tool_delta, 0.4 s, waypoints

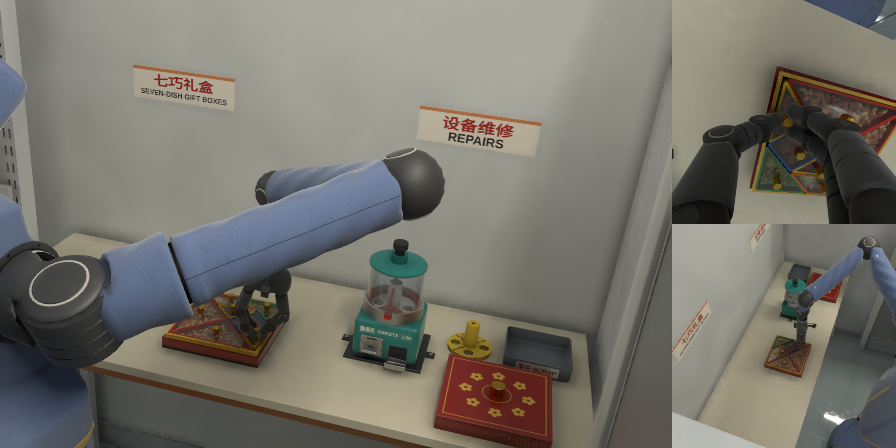R -111 941 1472, -11 99 0, -99 -11 5, 6, tips 0 -15 176, 15 12 178, -15 15 178. Base. Camera 1012, 3 41 91, 100 -8 0

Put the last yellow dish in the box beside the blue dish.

R526461449502500499535t500483500i500520499m500516500 B500500500
